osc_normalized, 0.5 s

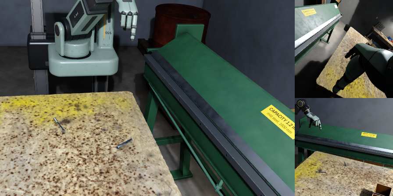R 517 151 1158, 0 0 -100, 100 1 0, 67, tips 15 -9 124, 15 101 125, 6 44 74, -10 40 66. Camera 1639 -140 1544, -82 29 -49, 27 96 10

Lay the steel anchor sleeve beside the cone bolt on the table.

[0.500, -0.110, -0.261, 0.041, -0.013, 0.183, 0.22, 0.002, 0.104, -0.080, 0.000, -0.107, -0.089, 0.000, 0.000, 0.000, 0.000, 0.000, 0.000]
